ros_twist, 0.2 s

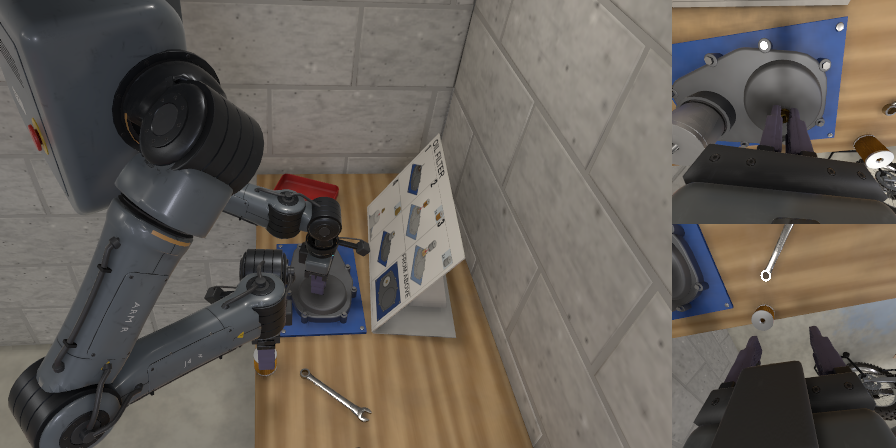R 136 -203 1001, 0 0 -100, -51 -86 0, 70. L 345 -82 914, 0 0 -100, -75 -66 0, 12. Base. Camera -156 -711 1879, 47 55 -69, 80 -59 7

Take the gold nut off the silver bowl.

right_twist: {linear: {x: 0.000, y: 0.000, z: 0.000}, angular: {x: 0.00, y: 0.00, z: 0.00}}
right_gripper: {position: 0.070}
left_twist: {linear: {x: -0.002, y: 0.001, z: -0.001}, angular: {x: 0.00, y: 0.00, z: 0.00}}
left_gripper: {position: 0.026}
cmd_vel: {linear: {x: 0.000, y: 0.000}, angular: {z: 0.00}}
